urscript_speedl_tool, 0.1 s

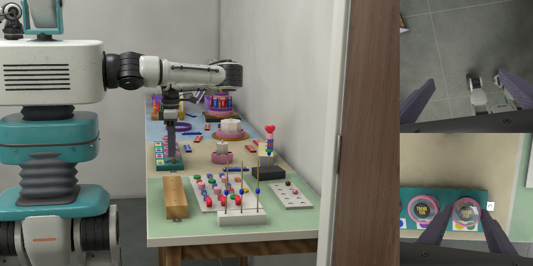R -104 494 1689, 1 100 0, 1 0 -100, 59. L -656 245 1682, 0 100 0, 99 0 12, 128. Base. Camera 556, 0 24 97, 100 0 0

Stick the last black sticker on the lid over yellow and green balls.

speedl(in_tool([0.005, 0.001, 0.015, 0.00, -0.04, 0.01]), a=5) # right
rq_move(150) # right
speedl(in_tool([0.000, 0.000, 0.000, 0.00, 0.00, 0.00]), a=5) # left
rq_move(0) # left
set_base([0.000, 0.000, 0.00])
